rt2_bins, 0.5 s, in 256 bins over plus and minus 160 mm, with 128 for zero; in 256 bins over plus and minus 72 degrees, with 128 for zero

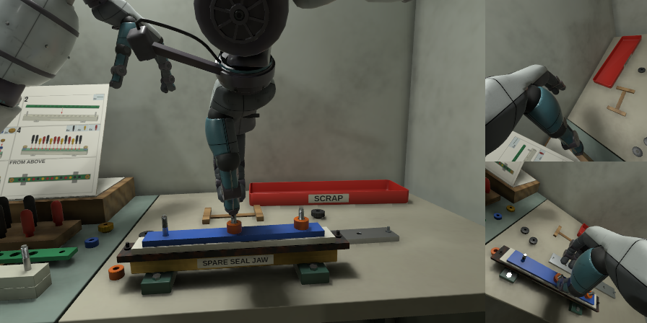R 560 56 124, 0 0 -100, 82 57 0, 33, tips 22 32 153, 33 85 155, 9 85 154. L 676 359 313, 0 0 -100, -100 0 0, 119, tips 21 14 152, 30 -130 154, 6 -130 154. Base. Camera 231 -173 242, 83 53 -17, 53 -85 -3

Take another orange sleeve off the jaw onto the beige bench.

0 129 126 100 128 128 128 185 128 128 128 128 128 128 128 128 128 128 128 128 128 128 128 0 128 128 128 128 128 128 128 128 128 128 128 128
